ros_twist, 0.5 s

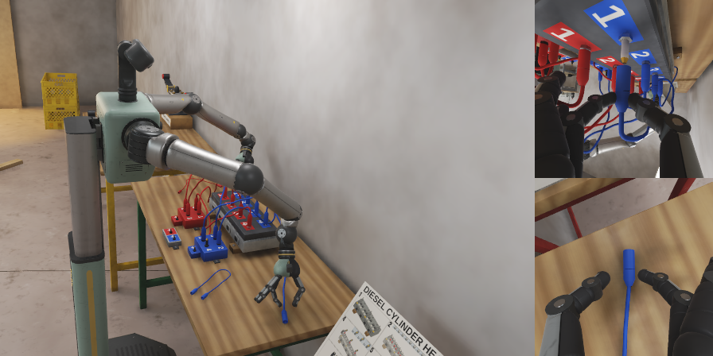R 484 -543 54, -16 -52 -84, -95 32 -2, 34, tips 0 -27 145, 23 101 131, 0 25 146, -23 103 129. L 601 198 194, -41 -72 -56, 87 -50 2, 11, tips 0 13 144, 23 -76 146, 0 -15 146, -23 -80 144. Base. Camera -190 -1623 1026, 42 82 -38, 90 -42 9

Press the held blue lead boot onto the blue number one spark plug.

right_twist: {linear: {x: 0.000, y: 0.000, z: 0.000}, angular: {x: 0.00, y: 0.00, z: 0.00}}
right_gripper: {position: 0.034}
right_thumb: {thumb_x: 0.000, thumb_y: 0.000, thumb_z: 0.000}
right_index: {index_x: 0.000, index_y: 0.000, index_z: 0.000}
right_middle: {middle_x: 0.000, middle_y: 0.000, middle_z: 0.000}
right_ring: {ring_x: 0.000, ring_y: 0.000, ring_z: 0.000}
left_twist: {linear: {x: -0.001, y: 0.000, z: -0.024}, angular: {x: -0.01, y: -0.01, z: -0.01}}
left_gripper: {position: 0.000}
left_thumb: {thumb_x: 0.000, thumb_y: -0.033, thumb_z: -0.032}
left_index: {index_x: 0.000, index_y: 0.000, index_z: 0.000}
left_middle: {middle_x: 0.000, middle_y: 0.041, middle_z: -0.053}
left_ring: {ring_x: 0.000, ring_y: -0.003, ring_z: -0.001}
cmd_vel: {linear: {x: 0.000, y: 0.000}, angular: {z: 0.000}}
